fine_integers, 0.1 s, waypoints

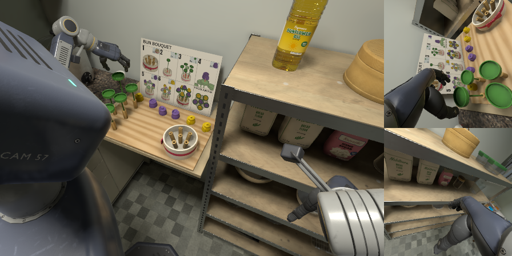R 421 -240 285, 9 14 -99, 98 -18 7, 96, tips 15 -12 123, 21 106 124, 4 106 125, -13 107 122, -28 104 102. L 388 628 226, 26 31 -91, -79 62 -1, 66, tips 15 -6 124, 24 -87 125, 6 -87 125, -10 -40 66, -21 -39 60. Base. Camera 97 -196 699, 47 50 -72, 75 -66 3
42125,-23990,28542,-23602,-19790,-2525,9600,1497,-1205,12306,2110,10565,12424,396,10632,12532,-1253,10668,12163,-2813,10436,10223,38800,62839,22610,-12099,24686,2383,6570,1514,-649,12446,2374,-8728,12542,583,-8711,12530,-962,-4013,6608,-2093,-3869,5953,0,0,0

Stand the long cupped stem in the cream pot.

42174,-24084,28504,-23632,-19767,-2536,9600,1492,-1200,12307,2112,10562,12425,393,10631,12533,-1256,10666,12164,-2815,10434,10224,38512,63719,21517,-11760,24689,2559,6606,1429,-610,12437,2362,-8820,12538,583,-8731,12532,-966,-4018,6620,-2150,-3845,5974,-29,9,2
